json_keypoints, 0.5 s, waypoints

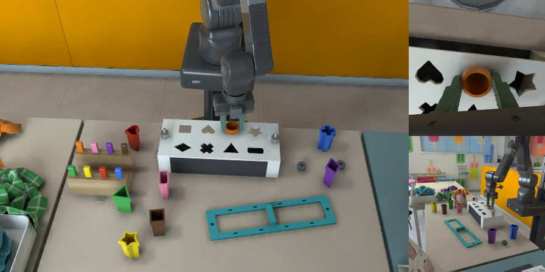R 419 70 95, 0 -1 -100, -25 97 -1, 42. Base. Camera 1396 104 1125, -67 -8 -74, -11 99 0
{"arm": {"points": [418.7, 71.3, 214.9, 427.1, 40.3, 95.2, 411.4, 100.5, 94.7]}, "base": [0.0, 0.0, 0.000]}

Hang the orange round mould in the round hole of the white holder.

{"arm": {"points": [418.9, 71.2, 212.1, 429.1, 32.9, 92.4, 409.7, 107.6, 91.8]}, "base": [-0.2, 0.1, 0.000]}
